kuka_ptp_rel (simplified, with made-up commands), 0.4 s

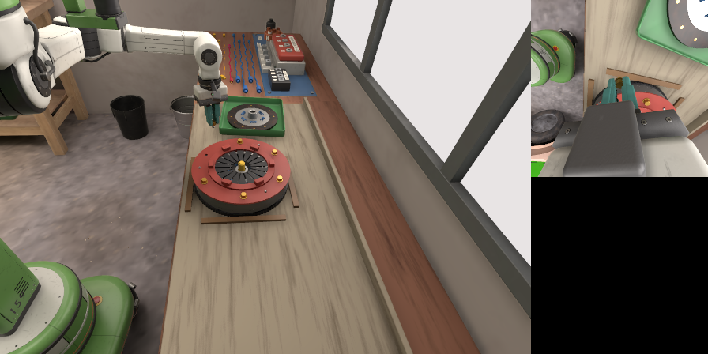R joints -106 82 96 90 -82 -84 -106, 592 420 145, 0 0 -100, 86 50 0, 13. Torso joints 544. Base. Camera 734 -451 696, 4 73 -68, 100 0 6

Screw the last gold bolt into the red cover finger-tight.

PTP_REL {A1 -1.71, A2 -0.64, A3 0.61, A4 14.95, A5 2.35, A6 -1.77, A7 -32.53}
GRIP(7.9)
SET_torso({t1 -1.0})
